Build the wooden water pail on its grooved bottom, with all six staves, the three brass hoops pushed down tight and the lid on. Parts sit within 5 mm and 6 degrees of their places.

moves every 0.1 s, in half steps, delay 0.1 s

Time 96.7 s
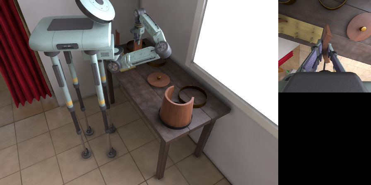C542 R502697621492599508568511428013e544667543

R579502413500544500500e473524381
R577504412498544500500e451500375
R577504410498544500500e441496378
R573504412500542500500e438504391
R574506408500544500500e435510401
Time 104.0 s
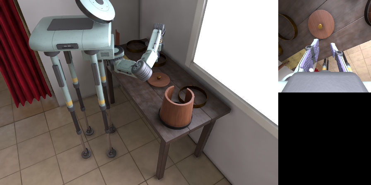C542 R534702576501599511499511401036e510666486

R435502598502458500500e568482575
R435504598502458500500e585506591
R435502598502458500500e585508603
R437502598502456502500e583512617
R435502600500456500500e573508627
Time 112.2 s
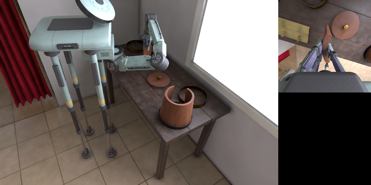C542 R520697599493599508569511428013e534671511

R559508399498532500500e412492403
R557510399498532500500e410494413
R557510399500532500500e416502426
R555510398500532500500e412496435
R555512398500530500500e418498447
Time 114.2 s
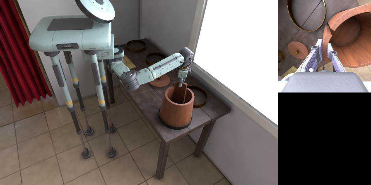C542 R575712510502599511477511403013e492676472

hold
hold
hold
R499502494
R498506487500502500500
R498512487
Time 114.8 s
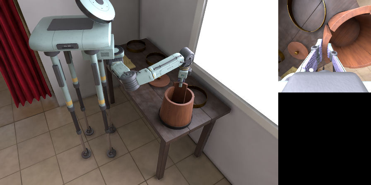C542 R575712509503599511478511403013e492676472

R499516494
R500520498
R500524498
R502532498
R502536498
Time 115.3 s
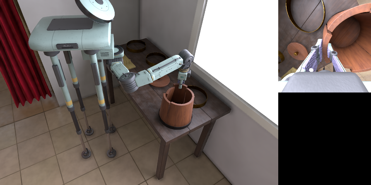C542 R574714508504599512477512404013e490678471

hold
R504538501
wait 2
R504526501
R504516501495500503500
R504504501
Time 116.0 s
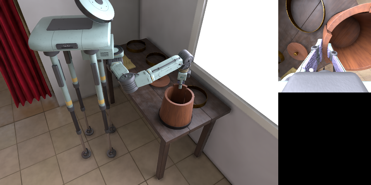C542 R574714508504599512477513404013e490679471

R504496501e507482507
R502494500e503486505
R498494500498500502500e504492503
Re502498500
hold
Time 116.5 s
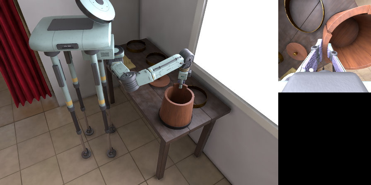C542 R575713508503599510477510403013e491677472

hold
R500498500498500500500
R500500500494500499500
R500504502
R500510502
R500512500
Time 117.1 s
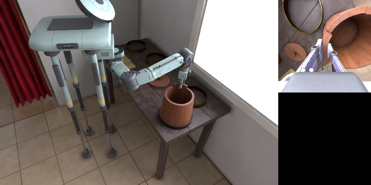C542 R575713508503600507477507403013e491676472

R500512500
R500512500
R500512500
R500512500
R498512500
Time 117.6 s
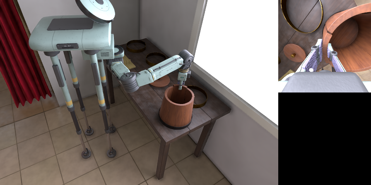C542 R575717508503600507477508403013e491678472

R498512500
R500508500
R500504500
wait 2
R500500500
hold
R500500500500500500500
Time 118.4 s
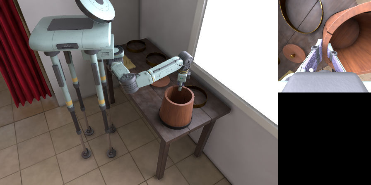C542 R575718508504600507477508403013e491679471

hold
R500500500500500500523
hold
hold
hold
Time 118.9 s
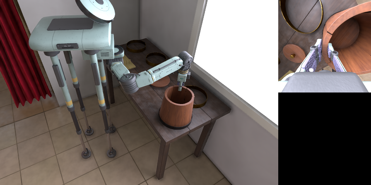C542 R575718508504600507477508403020e491679471

hold
hold
hold
hold
hold
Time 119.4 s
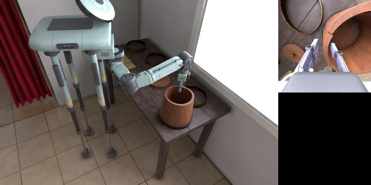C542 R575718508504600507477508403036e491679471

hold
R500480498500500502500
R498456498500500502494
R501426504500494500500
R505412515500484500500e518454522
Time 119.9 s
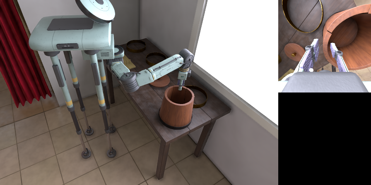C542 R574713508503600507477508403035e492677472

R515436550500462500500
R526474582500442500500
R533510597502430502500
R534526594502430502500e566500538
R529540589502428502500e556494539
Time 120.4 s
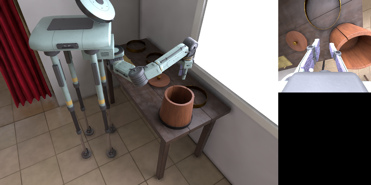C542 R580703524499600509519509402030e503673479

R524550580500428500500e553508534
R523570573502428500500e556536528
R523584563502432500500e553550524
R517596552502442500500e543556518
R513604539500454500500e532558512
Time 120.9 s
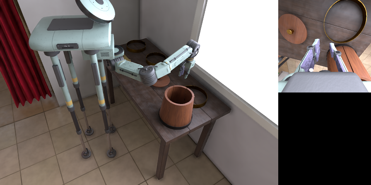C542 R586720543492600507573510432030e518678487

R508610524500470500500e520560504
R505608515500482500500e512556500
R501590506500492500500e501544494
R500564502e497530493
R500530500
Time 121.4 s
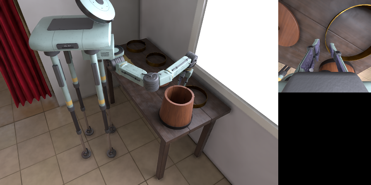C542 R588745548491599505585510448030e523692489

hold
hold
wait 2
R500518500
R498536502502500500500
R497548504
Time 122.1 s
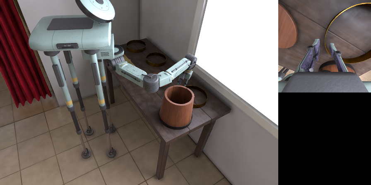C542 R588749548491600505585510448030e523694488

R495546503
R495542503
R498536502e498514498
R500522500
hold
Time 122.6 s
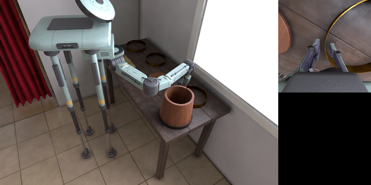C542 R587760549491599506585511448030e523700488

hold
R500498500500500498470
hold
hold
hold
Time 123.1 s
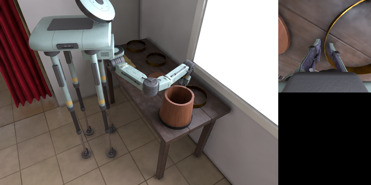C542 R587761549492599506585510448021e522700488

hold
hold
hold
hold
hold
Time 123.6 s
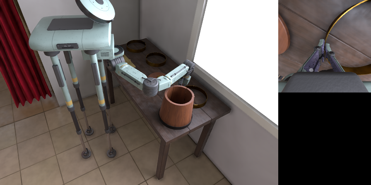C542 R587761549492599506585510448002e522700488

hold
hold
hold
R501480504
R505458507
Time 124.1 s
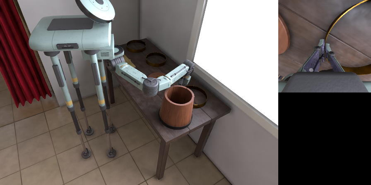C542 R587760549491599506585510448002e522700488

R508434512
R508418514e512452514
R510410514
R512406514
R510412514
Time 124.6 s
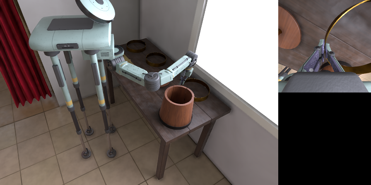C542 R589742552491599506585511448002e525692490

R510410514e510448522
R508408512498506500500
R503404505498512498500
R495402493498522498500e489448506
R486398477498532498500e474442495
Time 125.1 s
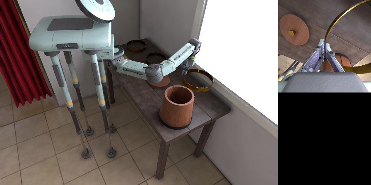C542 R590719554492599506581510443002e527680496

R471412456496540497500e457448478
R459428436496544497500e440458461
R449454422496542497500e426474446
R445474413498542498500e419482443
R441490408496538499500
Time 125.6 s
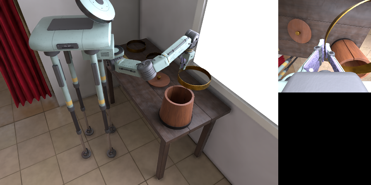C542 R581700540496600506556508418002e515669489

R439500410496536499500
R441506412496532499500
R444508417498530500500e416504458
R456506431498524502500
R468504452498516500500
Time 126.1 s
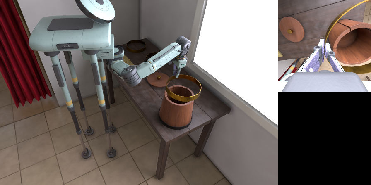C542 R566701518499600506529506404002e493669475

R484502475496508499500
hold
R500498500498500502500
hold
R500502500
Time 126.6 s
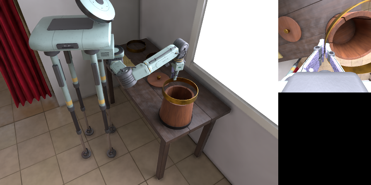C542 R563701513499600505523505403002e487670473

R501514506502500498500
R500528512504500499500
R500542510502500498500
R501554506498500498500e494522491
R500560502494500497500e493518493
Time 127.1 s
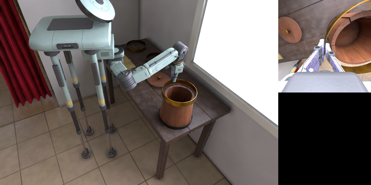C542 R563708515500600508523508403002e487673471

R500560500492500499500e493518493
R498550498492500499500e497514495
R500536498494500499510
R500520500496500499506
hold
